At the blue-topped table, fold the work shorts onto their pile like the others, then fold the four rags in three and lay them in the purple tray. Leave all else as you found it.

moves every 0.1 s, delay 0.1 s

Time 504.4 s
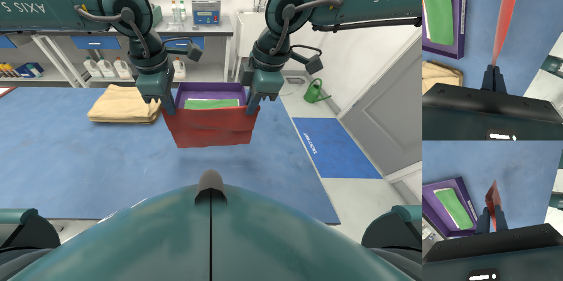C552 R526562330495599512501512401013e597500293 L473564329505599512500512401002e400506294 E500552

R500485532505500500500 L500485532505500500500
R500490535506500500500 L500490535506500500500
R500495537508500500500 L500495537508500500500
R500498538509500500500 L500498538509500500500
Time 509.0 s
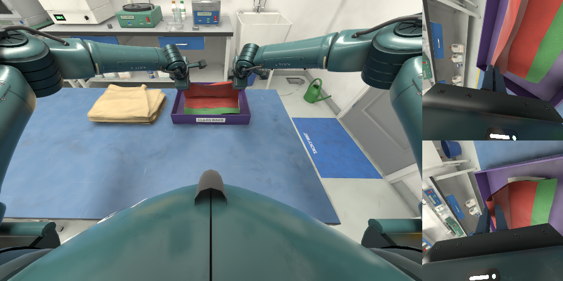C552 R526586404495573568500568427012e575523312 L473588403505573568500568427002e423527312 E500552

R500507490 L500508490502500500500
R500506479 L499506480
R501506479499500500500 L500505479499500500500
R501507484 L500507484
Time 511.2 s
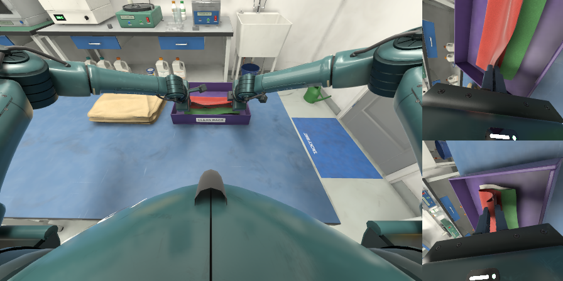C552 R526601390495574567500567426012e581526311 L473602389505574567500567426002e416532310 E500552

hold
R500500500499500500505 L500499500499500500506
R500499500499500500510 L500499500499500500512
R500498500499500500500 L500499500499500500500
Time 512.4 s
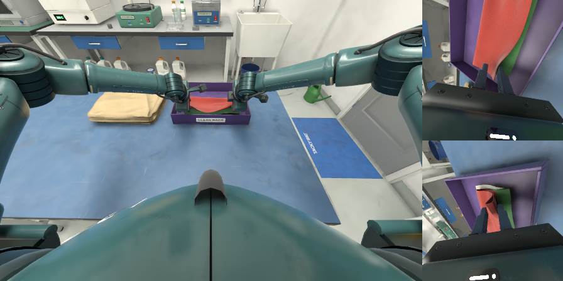C552 R526601386495578562501563422022e581525311 L473603386505578563500563422022e416531310 E500552

R500500491497500500503 L500500491497500500504
R501492493494501500500e500489498 L499491493494500500500e501489499
R501482494492501500503 L499482494491500500506
R500477495490500500500 L500477494490500500500
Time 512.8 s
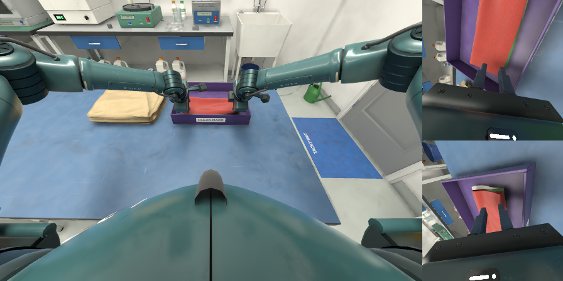C552 R526600383495581559500559419025e582522310 L473602383505581559500559419026e414529309 E500552

R500477495490500500504 L500477494490500500503
R500477495490500500500 L500477494490500500500
R500477494490500500503 L500477494490500500504
R500476495490500500500 L500477494490500501500
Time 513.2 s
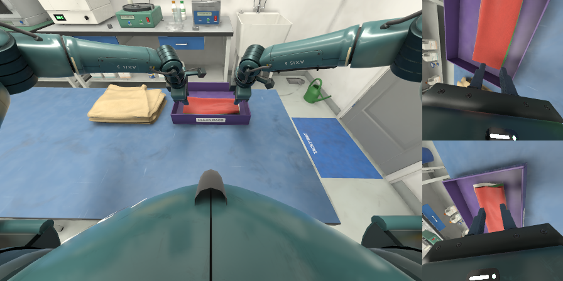C552 R526589380495589545500545411036e583517309 L473591380505589545501545411035e415523308 E500552

R500479495490500500500 L500479495490500500500
R500487497 L500487497494500500500
R500495499498500500500
hold
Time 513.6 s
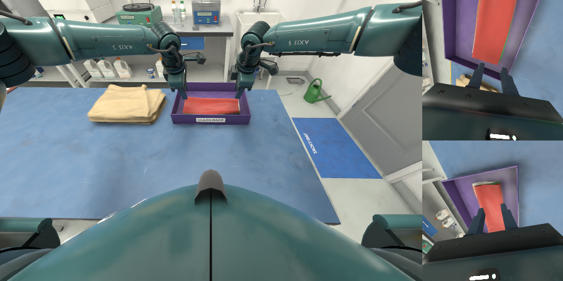C552 R526582378494594535501535406036e582515308 L473583378505594535501535406036e416520308 E500552

L500500500500500500500
R500500497499500500507 L499499497499500500506
R505497485497500500500 L495497485497500500500
R511494472496500500513 L490494472496500499508
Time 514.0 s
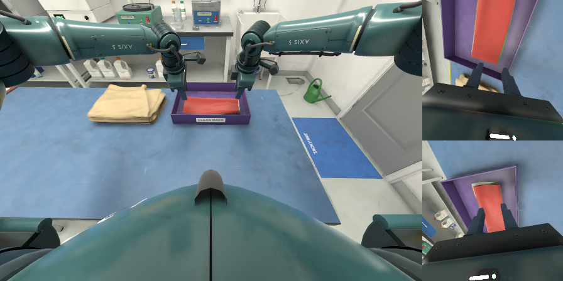C552 R526581377494594533501533406040e582515308 L472583377505594534500534406042e416520308 E500552

R515492465495500501500 L486492465495500499500
R515493463494500501506e525489484 L485492463494501499506e476490485
R515493464493500501500e524490483 L486493464494501499500
R515493464493500501506e523492483 L486492464494500499506
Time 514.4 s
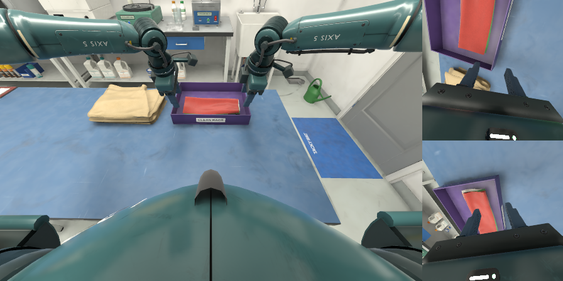C552 R532578363493596527501527404055e591511303 L467580362507596526500527404055e406516303 E500552

R515492464494500501500 L486492464493500499500
R514493464494500501506 L486493464493500500506
R514493464493500501500 L486493464494500500500
R514492464493500501506 L486492464494500499506
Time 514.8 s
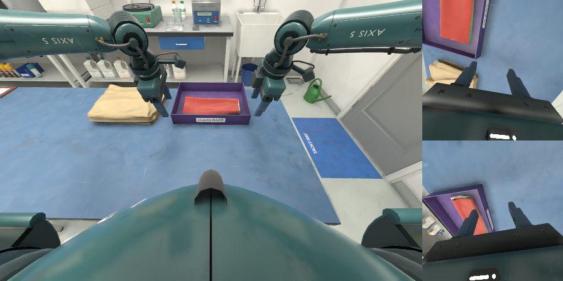C552 R538575349492598519501520402067e602508295 L462577349508598519501519402067e397514296 E500552

R515492464494500501500 L486492464494500499500
R515492464494500501507 L486493464494500499506
R514493464493500501500e518499479 L487493464493501499500
R513493467494500501500 L487493466493501499500e485499481
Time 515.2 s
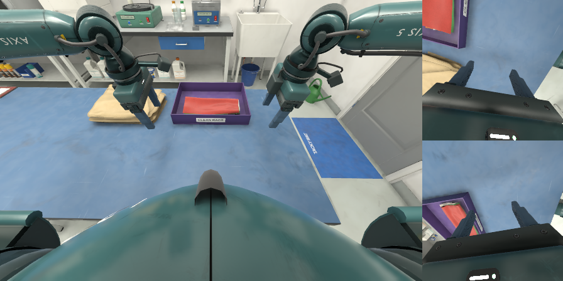C552 R545572332490599510500510400080e611509286 L455574331510599510501510401079e388514287 E500552

R508496479496500500500 L492496479496500500500
hold
L500501500
R500500501
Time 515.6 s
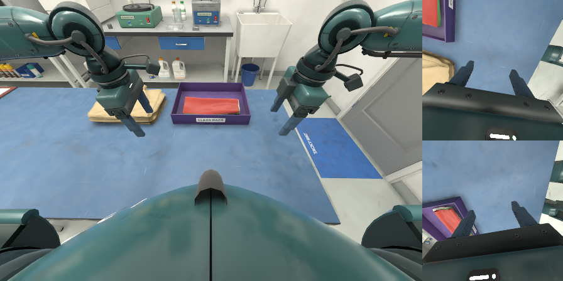C552 R548570324490599505500505400080e616508281 L453572324510599505500505400079e384514282 E500552

hold
hold
hold
hold
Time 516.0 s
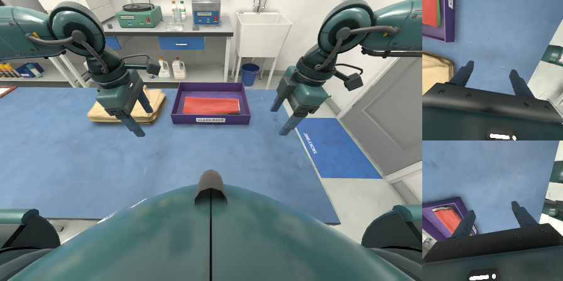C552 R548570325490599505500505400080e615508281 L453572324510599505500505400079e384514282 E500552

hold
hold
hold
hold
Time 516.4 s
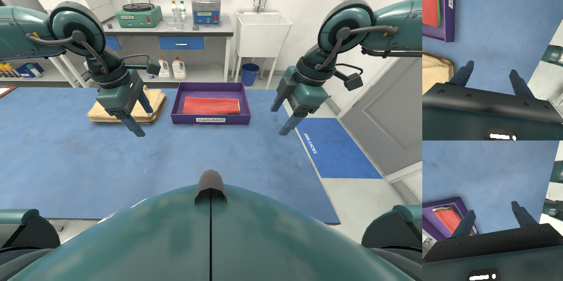C552 R548570325490599505500505400080e616508281 L453572324510599505500505400079e384514282 E500552

hold
hold
hold
hold
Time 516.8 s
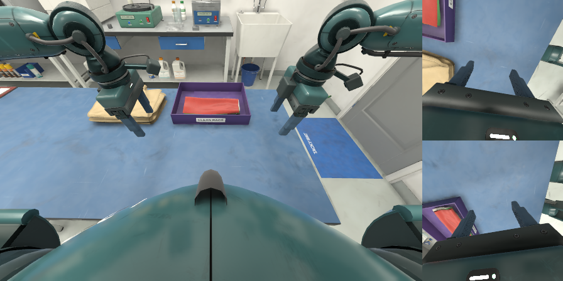C552 R548570325490599505500505400080e616508281 L453572324510599505500505400079e384514282 E500552

done
